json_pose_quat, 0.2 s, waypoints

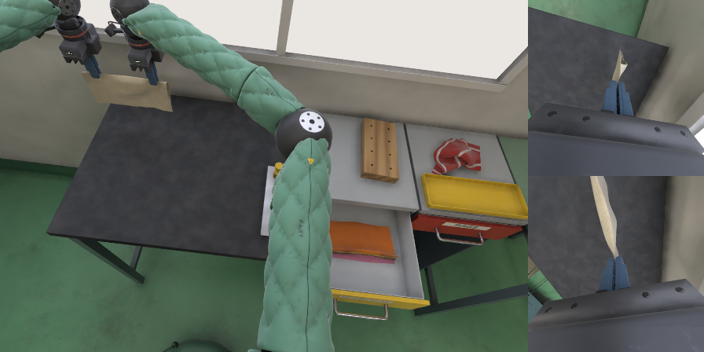R 893 165 1093, 0 0 -100, 100 0 0, 2. L 893 334 1093, 0 0 -100, 100 0 0, 2. Base. Camera 240 -170 1709, 51 -2 -86, 9 -99 7
{"right": {"position": [0.893, 0.165, 1.093], "rotation": [0.000, -0.707, -0.708, 0.001], "gripper": 0.002}, "left": {"position": [0.893, 0.334, 1.093], "rotation": [0.002, -0.708, -0.706, 0.000], "gripper": 0.002}, "base": [0.000, 0.000, 0.000]}

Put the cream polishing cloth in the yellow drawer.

{"right": {"position": [0.895, 0.166, 1.091], "gripper": 0.000}, "left": {"position": [0.895, 0.335, 1.091], "gripper": 0.000}, "base": [-0.009, -0.021, 0.000]}
